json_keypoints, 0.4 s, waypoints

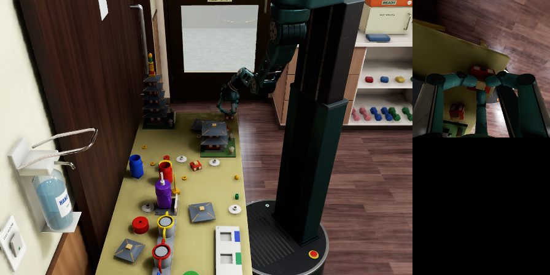R 22 -459 745, 0 0 -100, -76 65 0, 17, tips 0 -17 136, 15 9 136, -14 8 136. Base. Camera 951 1019 1808, -39 -72 -57, -88 48 -1
{"arm": {"points": [21.9, -459.4, 864.7, 35.7, -471.6, 744.7, 7.3, -447.2, 744.8], "thumb": [0.0, -17.4, 136.0], "index": [15.0, 8.7, 135.7], "middle": [-14.1, 8.2, 135.9]}, "base": [0.0, 0.0, 0.000]}

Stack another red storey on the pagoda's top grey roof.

{"arm": {"points": [53.9, -433.4, 910.3, 62.1, -440.7, 790.3, 44.9, -425.9, 790.3], "thumb": [0.0, -4.4, 127.1], "index": [-1.9, -1.3, 122.7], "middle": [1.9, -0.8, 121.9]}}
